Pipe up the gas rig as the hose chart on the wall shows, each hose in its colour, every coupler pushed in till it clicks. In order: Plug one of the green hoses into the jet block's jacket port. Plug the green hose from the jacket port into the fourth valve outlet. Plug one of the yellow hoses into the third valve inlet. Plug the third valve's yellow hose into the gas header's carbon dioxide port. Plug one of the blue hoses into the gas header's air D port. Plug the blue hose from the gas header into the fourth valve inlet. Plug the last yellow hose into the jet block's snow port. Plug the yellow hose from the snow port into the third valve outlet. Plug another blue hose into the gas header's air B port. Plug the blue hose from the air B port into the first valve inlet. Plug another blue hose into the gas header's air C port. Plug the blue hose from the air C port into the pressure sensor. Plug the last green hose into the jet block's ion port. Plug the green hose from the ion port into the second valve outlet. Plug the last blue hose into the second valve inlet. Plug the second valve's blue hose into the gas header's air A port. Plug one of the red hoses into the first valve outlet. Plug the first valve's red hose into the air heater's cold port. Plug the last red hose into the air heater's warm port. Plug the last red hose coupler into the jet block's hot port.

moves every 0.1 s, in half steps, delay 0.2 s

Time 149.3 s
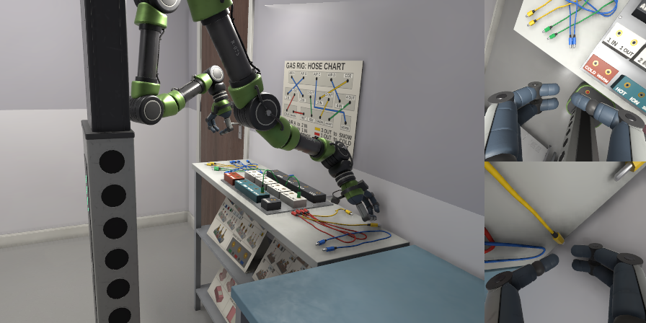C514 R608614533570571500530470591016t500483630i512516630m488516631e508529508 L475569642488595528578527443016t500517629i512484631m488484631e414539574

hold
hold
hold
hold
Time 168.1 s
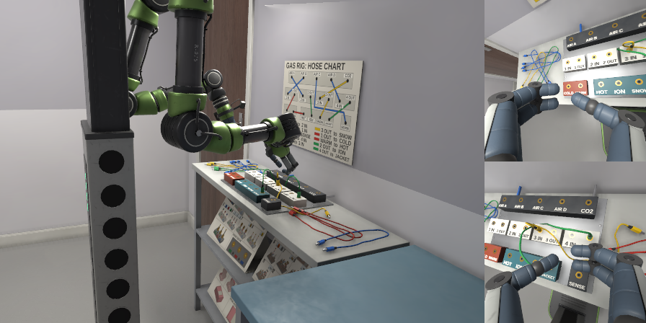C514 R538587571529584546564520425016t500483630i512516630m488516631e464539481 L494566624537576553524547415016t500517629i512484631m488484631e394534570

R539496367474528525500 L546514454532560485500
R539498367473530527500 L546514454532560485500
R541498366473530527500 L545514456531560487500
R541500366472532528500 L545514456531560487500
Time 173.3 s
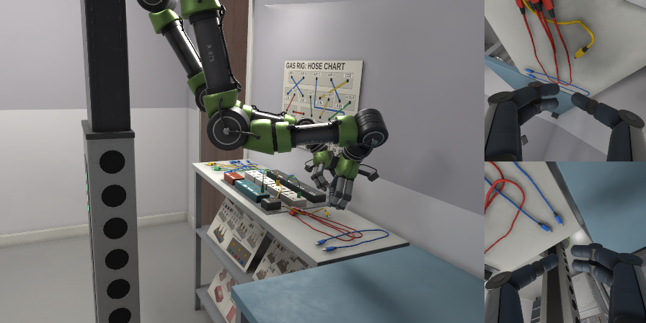C514 R561590489472595488498487401016t500483630i512516630m488516631e490538484 L576598551512574434583529548016t500517629i512484631m488484631e471528584

R497552501e502552501 L497552501e503550499
R497564501e502556501 L497564501e506554501
R497564501e502556501 L497564501e507552499
R497558501e502554501 L497558501e504552500
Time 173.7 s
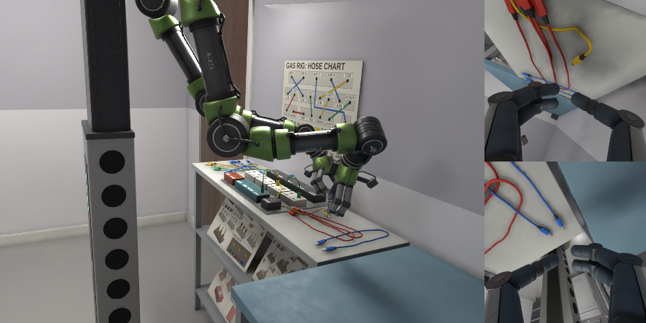C514 R561596489472595488498487401016t500483630i512516630m488516631e490542484 L576605551512574434583529548016t500517629i512484631m488484631e471532584

R497548501e502554501 L497548501e502554501
R497534501e502550501 L497534501e497550501
hold
hold
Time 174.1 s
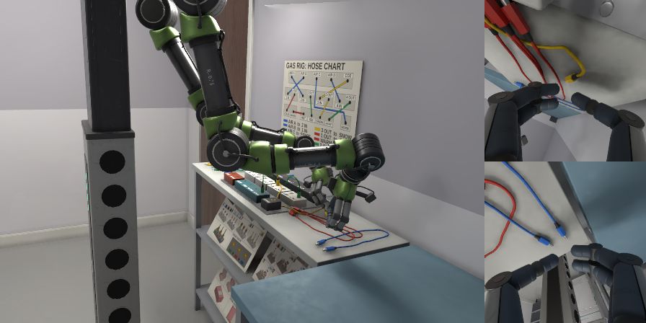C514 R561607489472595488498487401016t500483630i512516630m488516631e490553484 L576615551512574434583529548016t500517629i512484631m488484631e471543584

hold
hold
L499504497506508501500
L500508496511514501500
L503512495515520501500
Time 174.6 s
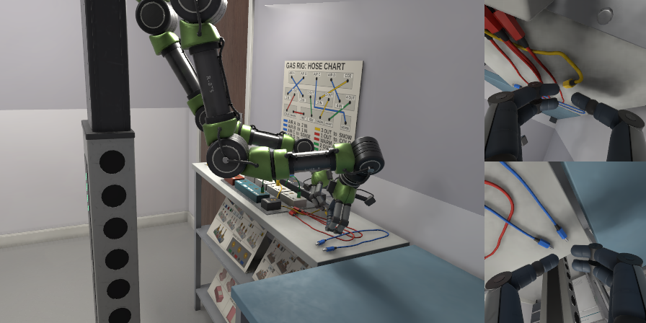C514 R561607489472595488498487401016t500483630i512516630m488516631e490555484 L575616551512574434582529548016t500517629i512484631m488484631e471545584

L503514495517520502500
L500516496513514502500
L499516497
L496514500
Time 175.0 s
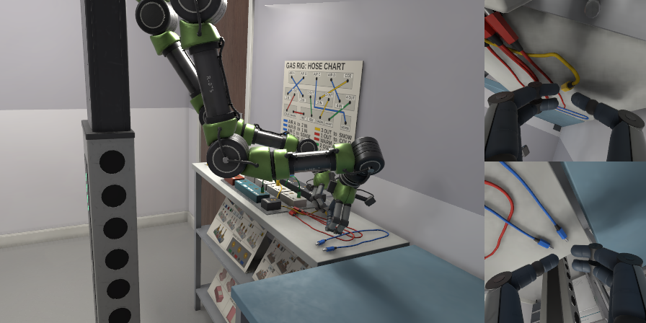C514 R561607489472595488498487401016t500483630i512516630m488516631e490555484 L576618551506579439586527543016t500517629i512484631m488484631e475543583

hold
hold
hold
Lt500497501i500504500m500504500
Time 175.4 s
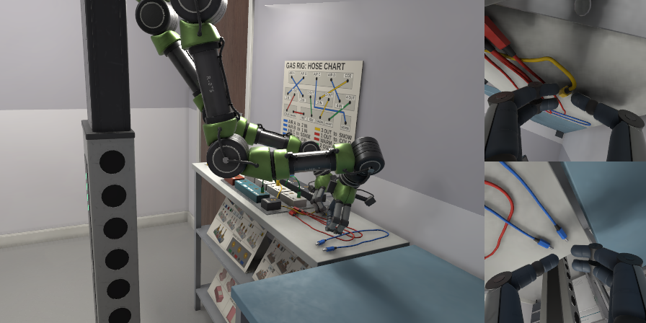C514 R561607489472595488498487401016t500483630i512516630m488516631e490555484 L576620550504581441588526541015t500516629i512484631m488484631e477541582

Lt500496501i500505500m500505500
Lt500496501i500505500m500505500
Lt500495500i500505500m500505500
Lt500501500i500501500m500505500
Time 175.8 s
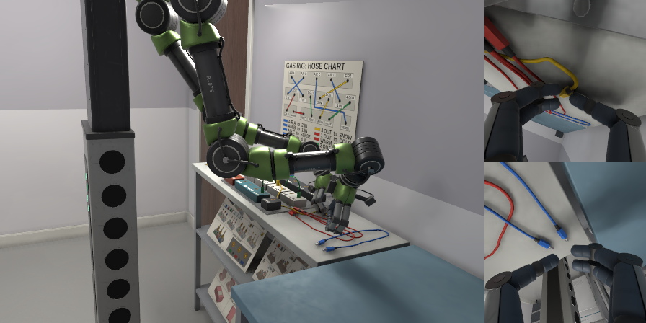C514 R561608489472595488498487401016t500483630i512516630m488516631e490555484 L576621550504581441588526541009t500513629i512487631m488487631e477541582

Lt500501500m500505500
Lm500505500
Lt500497499i500502499m500500499
Lt500495497i500504498m500501498
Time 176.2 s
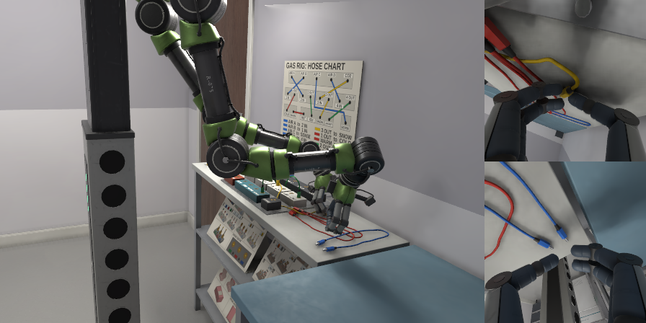C514 R561607489472595488498487401016t500483630i512516630m488516631e490555484 L576620550504581441588526541005t500513630i512488631m488493631e477541582

Lt500494497
L497500501
Li500505498
Lt500497499
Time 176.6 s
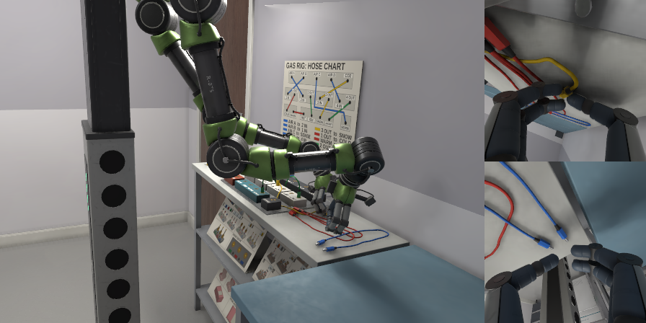C514 R561608489472595488498487401016t500483630i512516630m488516631e490555484 L576621550504581441587526541002t500510628i512488631m488494629e477541582

hold
hold
hold
hold
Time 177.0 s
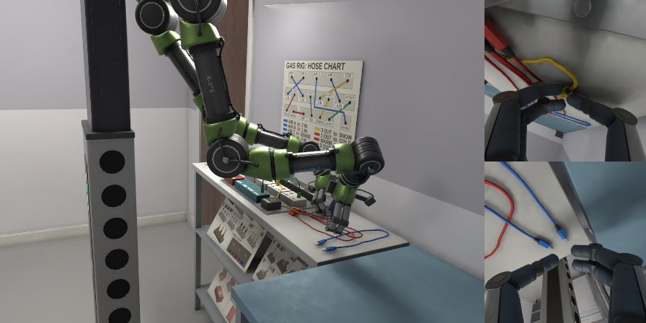C514 R561607489472595488498487401016t500483630i512516630m488516631e490555484 L576621550504581441587526541002t500510629i512488631m488494629e477541582

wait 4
L497492501
L497484501
L497474501t500498499
L497468501t500499500i500504498m500499501
L497474501
L497484501
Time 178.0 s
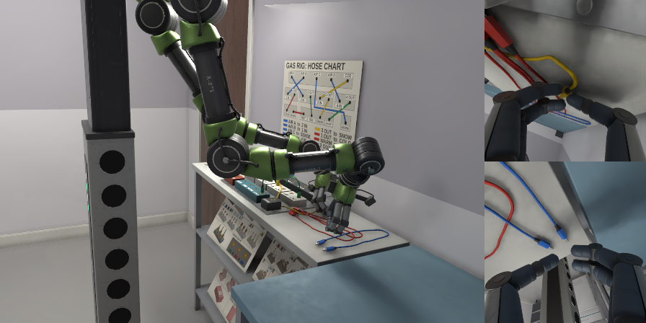C514 R561608489472595488498487401016t500483630i512516630m488516631e490555484 L576619550504581441587526541002t500510629i512488631m488494629e476542582

Lt500499500m500499500
hold
hold
hold
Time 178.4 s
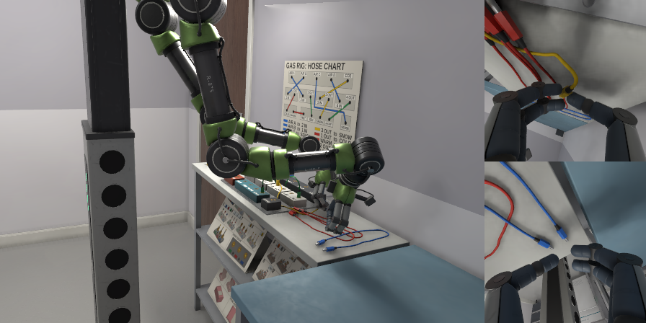C514 R561607489472595488498487401016t500483630i512516630m488516631e490555484 L576616550504581441588526541003t500511630i512488631m488493630e475542582

hold
L497492501
L495472504495494502500t500496498i500505497m500501499
L494448512487488504500t500493496i500508496m500504498
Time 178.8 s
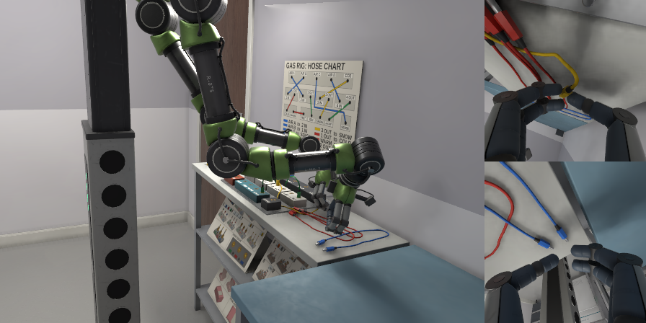C514 R561607489472595488498487401016t500483630i512516630m488516631e490555484 L576616550504581441588526541004t500511630i512488631m488493630e475542582

L490434524474474511500t500492494i500509495m500505497
L485430533463464515500t500493495m500504498
L483438538456456520500i500511494m500503499
L481446542453452521500t500493496i500512493m500503499
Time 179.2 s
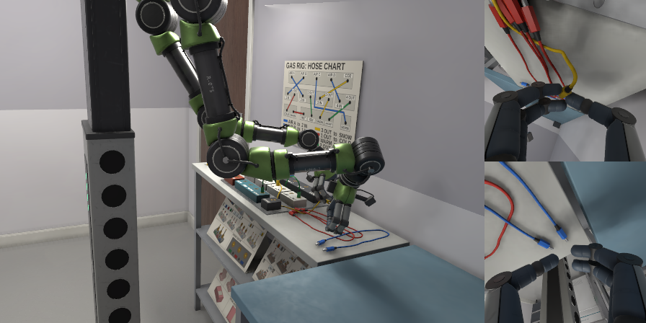C514 R561608489472595488498487401016t500483630i512516630m488516631e490555484 L575608552507576435583532546000t500509628i512487631m488496628e472544584

L481454542455452522500t500491495i500514492m500504498
L482462540455452522500t500494498i500511494m500501500
L484468537455452522500t500495498
L483474534454452524500
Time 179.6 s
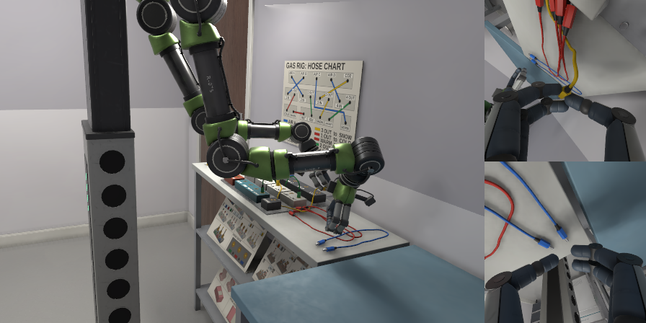C514 R561608489472595488498487401016t500483630i512516630m488516631e490555484 L573599558518559421564554555000t500508627i512488631m488499627e466548588

L484478532454452524500
L483482529454454524500
L484484528454454524500
L484486528453454526500
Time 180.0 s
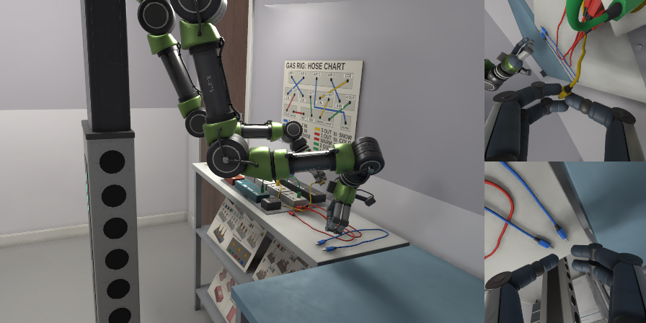C514 R561607489472595488498487401016t500483630i512516630m488516631e490555484 L571595564535541416540575553000t500508628i512487631m488498628e460550590

L485488526455454526500
L485490524455454526500
L485492524457454527500t500494497i500513492m500502499
L486492522456454529500t500496498i500512492m500500499
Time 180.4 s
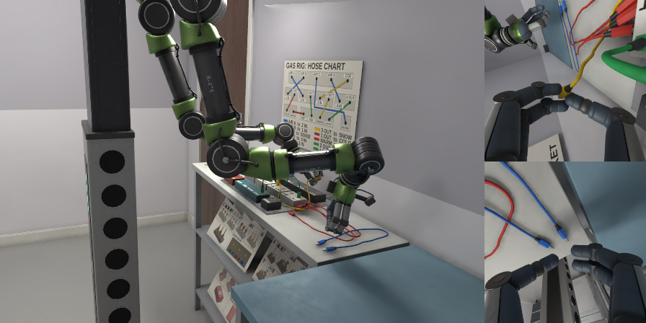C514 R561607489472595488498487401016t500483630i512516630m488516631e490555484 L569592569554524420513592536000t500508628i512487631m488498628e452553591

L486492522455456531500
L487492520453456530500
L487494520455456531500
L487494520455456531500
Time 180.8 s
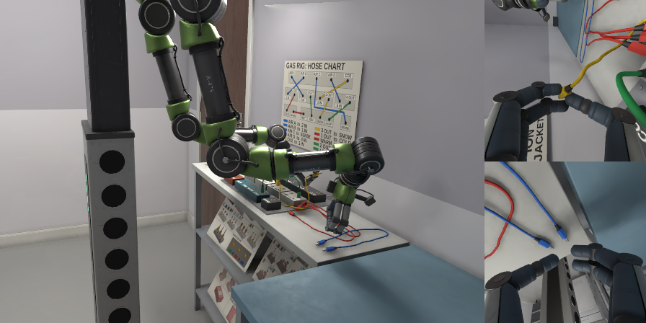C514 R561607489472595488498487401016t500483630i512516630m488516631e490555484 L568591572569516429492599515000t500509628i512488631m488498627e447554591

L486496520457458532500
L486494518455458531500
L488496519456458534500t500493495i500509495m500501500
L490494520456460534500
